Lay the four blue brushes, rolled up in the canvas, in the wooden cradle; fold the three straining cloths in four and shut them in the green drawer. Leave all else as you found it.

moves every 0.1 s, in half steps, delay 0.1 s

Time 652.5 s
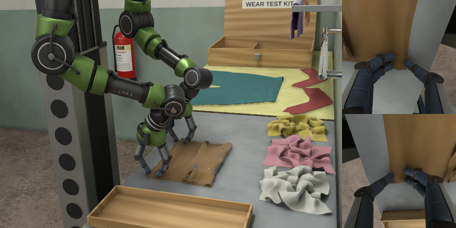C520 R480646537500600500595500468020t500481645i512518647m488518646e423549519 L502646596500600500406500533020t500519645i512482646m488482646e467550645

Rt500499500
hold
L500506500500500500500i500499501m500499501
Ri500501500
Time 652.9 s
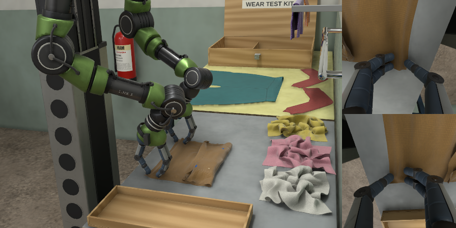C520 R480646537500600500595500468020t500480645i512518646m488518646e423550519 L503646596500600500406500533020t500519645i512482646m488482646e467550645

hold
Rt500503500i500497500m500497500 Lt500497501i500503501m500503501
R500504500t500504500i500496500m500496500 Lt500496500i500504500m500504500
Ri500496500m500496500 L500506500t500495500i500505500m500505500
R502504499t500504500i500496500m500496500 L502504499t500494500i500505500m500505500
Rt500503501i500496501m500496501 Li500505500m500504500
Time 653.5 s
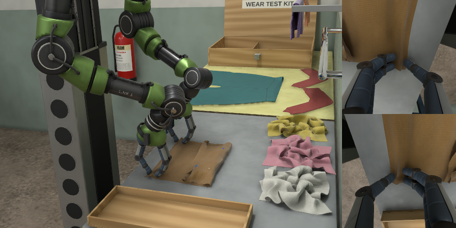C520 R480646537500600500595500468014t500484645i512515646m488515646e423550519 L502646596500600500406500533014t500517646i512486646m488486646e467550645

Rt500503501i500496501m500496501 Lt500495500i500505500m500504500
Rt500504500i500496500m500496500 Lt500494500i500505500m500504500
Rt500505500i500495500m500495500 Li500505500m500504500
Rt500504500i500495500m500495500 Lt500495500i500505500m500504500
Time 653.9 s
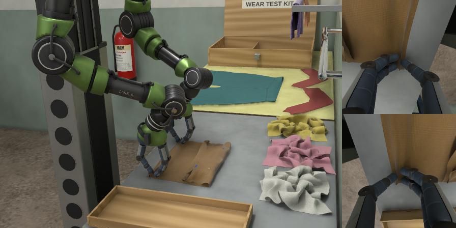C520 R481646537500600500595500468004t500488645i512510647m488510647e423550519 L502646596500600500406500533003t500511646i512491647m488491646e467550645

Rt500504500i500495500m500496500 Lt500495500i500505500m500504500
Rt500504500i500495500m500495500 Lt500494500i500505500m500505500
R497504499t500504500i500495500m500495500 Lt500494499i500506499m500505500
R497504499t500499500i500494500m500494500 Lt500497499m500506500
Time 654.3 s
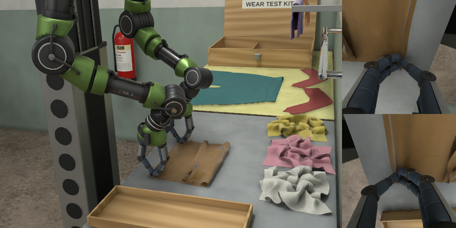C520 R481646537500600500595500468000t500492645i512506647m488506647e423550519 L502646596500600500406500533000t500508647i512495648m488494647e467550645

Rt500506498i500495498m500495498 L502504499t500489495i500509496m500507497
Rt500515493i500488494m500489494 Lt500480490i500515493m500513493
R497504499t500523488i500483491m500484491 Lt500474485i500520489m500518490
Rt500524487i500482490m500483491 Lm500517490
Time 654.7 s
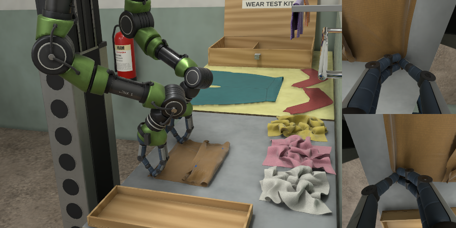C520 R481646537500600500595500468000t500493646i512504647m488503647e423550519 L503646596500600500406500533000t500508646i512495648m488497647e467550645

Rt500523487
R499504498 L500504500
L502504499
R501504497
L504504499
R503504497
L504504501
R504504499 L504504501
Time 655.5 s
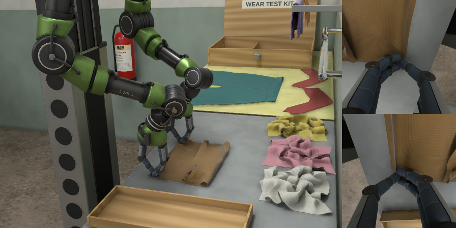C520 R481646537500600500595500468000t500493645i512504647m488503647e423550519 L503646596500600500406500533000t500507646i512496647m488497646e467550644

hold
hold
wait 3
R503498497 L502498499
R505490496500502500500 L504490499
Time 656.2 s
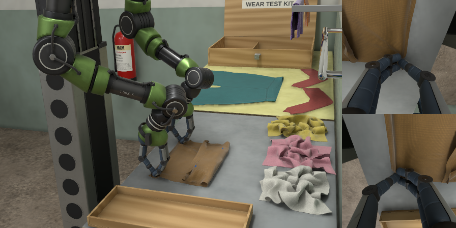C520 R481646536500600500595500468000t500493645i512504647m488503647e423550519 L503646595500600500406500533000t500507646i512496647m488497646e467550644

R507478495 L508480497
R509468495499502498500 L509468497
R511462494499502496500 L511464494501500497500
R512462492498502494500 L513464494500500494500
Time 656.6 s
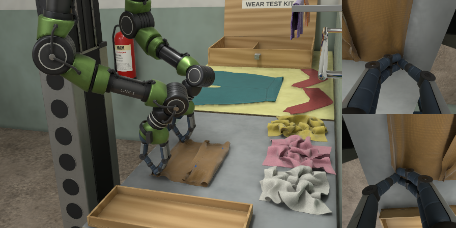C520 R483644536500600500594500467000t500493645i512504647m488503647e423550519 L505644595500600500406500533000t500507646i512496647m488497646e467550644

R516462490497500492500 L513466494499500492500
R518464490497500491500 L514466493497500491500
R518466490497500491500 L514470493497500491500
R516470490497500491500 L514474493497500491500
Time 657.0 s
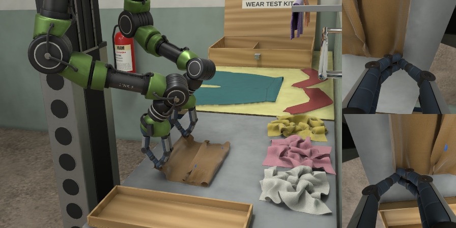C520 R485638535504600499594496467000t500493645i512504647m488503647e420549519 L507638594503600500406503533000t500507646i512496647m488497646e466550645

R513476494 L513480494
R509482495498500494500 L509484495498500494500
L505490496
hold
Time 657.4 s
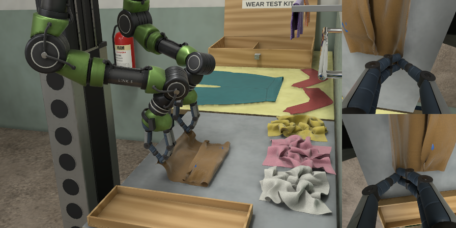C520 R488633533508600498594492467000t500493645i512504647m488503647e419548520 L509634593508600498406508533000t500507646i512496647m488497646e465549646

hold
R500500500
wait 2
R506494498497500499500 L504494499499500498500
R511488494497500497500 L511488496499500496500
R520480491497500492500 L519482493498500494500
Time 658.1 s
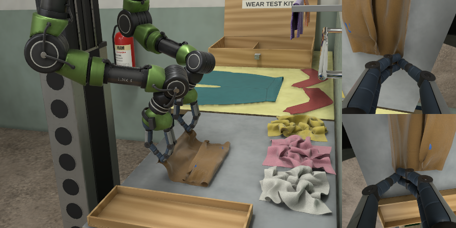C520 R488633533509600497594491467000t500493645i512504647m488503647e418548519 L509634592508600498406509533000t500507646i512496647m488497646e465549647

R526476489497498491500 L524476490497500492500
R530472488496498489500 L530472488497500491500
R533472486496498489500 L531472485494500489500
R535474484496500489500 L533474484495500491500
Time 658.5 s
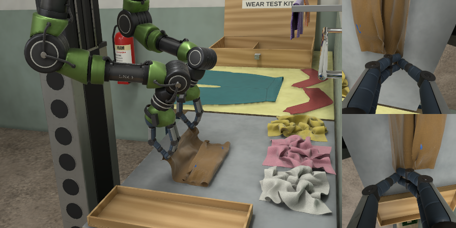C520 R492629531513599495594486467000t500493645i512504647m488503647e419548520 L513630591512599496406513532000t500507646i512496647m488497646e465549646

R536476483497500491500 L535478484497500491500
R538480482495500491500 L537482485497500492500
R540484482495500493500 L539484484497500492500
R540488482495500493500 L541488484497500492500
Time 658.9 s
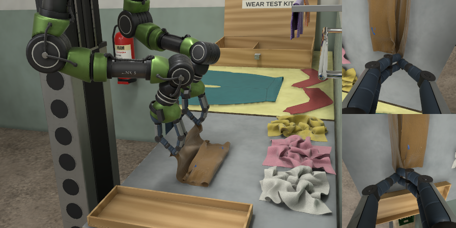C520 R498625529518598494593480468000t500493645i512504647m488503647e420549521 L519627588517598494407518532000t500507646i512496647m488497646e466550645

R543492483498500494500 L540490482
R543496483 L540496482498500494500
R542500481 L541500484
R542504481 L541506484
